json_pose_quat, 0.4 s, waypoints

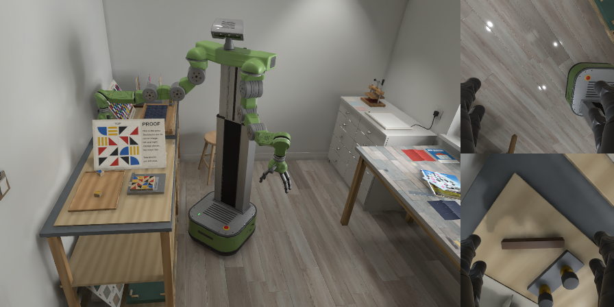R 445 -673 96, 0 0 -100, -99 14 0, 126, tips 18 -74 147, 18 74 147, -18 74 146, -18 -74 147. L 346 531 141, 0 0 -100, 0 -100 0, 126, tips 18 74 147, 18 -74 147, -18 -74 147, -18 74 147. Base. Camera 1626 1038 1094, -74 -45 -50, -55 83 5
{"right": {"position": [0.445, -0.673, 0.096], "rotation": [0.001, -0.655, 0.756, 0.000], "gripper": 0.126, "thumb": [0.018, -0.074, 0.147], "index": [0.018, 0.074, 0.147], "middle": [-0.018, 0.074, 0.146], "ring": [-0.018, -0.074, 0.147]}, "left": {"position": [0.346, 0.531, 0.141], "rotation": [0.000, 1.000, 0.000, -0.001], "gripper": 0.126, "thumb": [0.018, 0.074, 0.147], "index": [0.018, -0.074, 0.147], "middle": [-0.018, -0.074, 0.147], "ring": [-0.018, 0.074, 0.147]}, "base": [0.000, 0.000, 0.000]}

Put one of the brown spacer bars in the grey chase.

{"right": {"position": [0.453, -0.672, 0.042], "rotation": [0.001, -0.655, 0.755, 0.000], "index": [0.018, 0.074, 0.146]}}
